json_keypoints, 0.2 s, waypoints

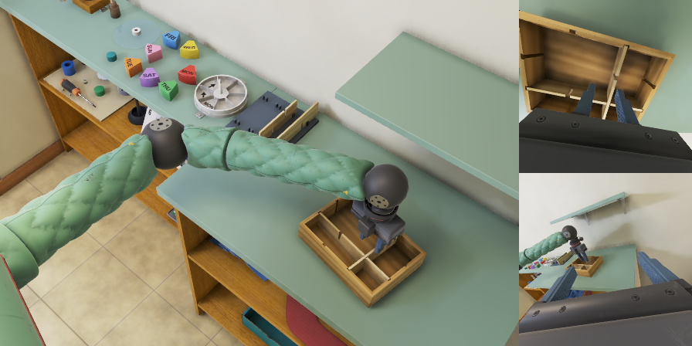R 417 -551 1079, 96 29 -7, 28 -96 -7, 110. L 774 -227 895, 3 -1 -100, -21 -98 1, 36. Base. Camera 95 -451 1979, 48 39 -78, 63 -78 0
{"right": {"points": [301.9, -585.7, 1088.0, 398.3, -489.2, 1084.2, 434.8, -613.6, 1074.7]}, "left": {"points": [770.0, -225.5, 1015.2, 767.8, -254.4, 895.4, 779.7, -199.5, 895.1]}, "base": [0.0, 0.0, 0.000]}

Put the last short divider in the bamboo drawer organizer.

{"right": {"points": [302.1, -585.7, 1088.2, 398.5, -489.2, 1084.4, 435.0, -613.6, 1075.0]}, "left": {"points": [782.9, -152.6, 1024.1, 801.0, -184.2, 906.4, 810.7, -128.9, 906.4]}, "base": [-0.1, -0.8, 0.000]}
